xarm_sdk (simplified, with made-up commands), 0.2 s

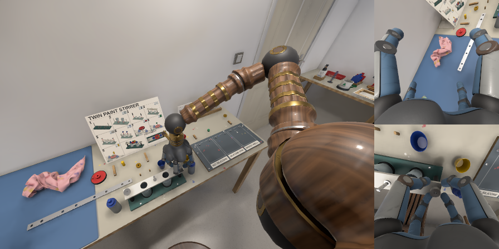R 480 -194 116, -2 0 -100, -56 -83 1, 44, tips 0 -35 181, 29 0 179, 0 29 179, -31 0 180. L 557 536 309, 66 -53 -54, -56 -82 12, 195, tips 0 110 179, 110 0 179, 0 -110 179, -110 0 179. Base. Camera 110 -39 772, 64 -35 -68, -48 -88 0
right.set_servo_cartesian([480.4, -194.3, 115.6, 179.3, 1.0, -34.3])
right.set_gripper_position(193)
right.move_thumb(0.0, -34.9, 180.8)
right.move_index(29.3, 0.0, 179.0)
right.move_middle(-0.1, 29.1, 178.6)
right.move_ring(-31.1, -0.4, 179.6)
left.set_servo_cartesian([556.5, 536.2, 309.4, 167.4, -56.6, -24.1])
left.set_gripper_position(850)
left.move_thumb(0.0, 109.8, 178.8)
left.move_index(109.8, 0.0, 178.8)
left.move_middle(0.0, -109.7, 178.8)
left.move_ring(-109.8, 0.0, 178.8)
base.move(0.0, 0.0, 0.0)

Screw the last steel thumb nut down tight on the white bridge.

right.set_servo_cartesian([472.0, -191.7, 115.1, 179.2, 1.5, -34.3])
right.set_gripper_position(127)
right.move_thumb(0.0, -28.9, 177.8)
right.move_index(24.3, 0.0, 178.9)
right.move_middle(-0.1, 24.1, 178.6)
right.move_ring(-29.1, -0.4, 178.6)
left.set_servo_cartesian([555.8, 536.4, 309.8, 167.4, -56.7, -24.0])
left.move_middle(0.0, -109.9, 178.8)
left.move_ring(-109.9, 0.0, 178.8)
base.move(-0.2, 0.0, 0.0)
